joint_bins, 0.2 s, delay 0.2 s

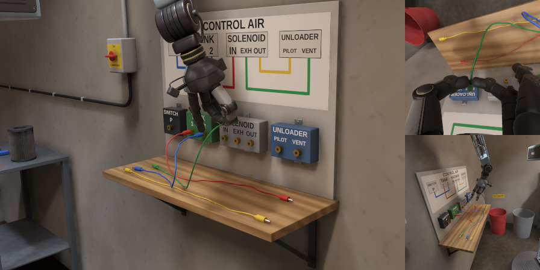R joints 10 61 -33 127 -36 -32 -41, 494 -381 212, 28 -29 -92, 59 81 -7, 3, tips 0 -18 158, 30 94 176, 0 8 160, -30 94 176. Torso joints 862. Camera -527 -886 433, 85 48 -21, 48 -88 -3

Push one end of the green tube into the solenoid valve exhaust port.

131 134 138 123 118 118 125 0 128 126 129 128 129 128 128 131 130 128 129 128 128
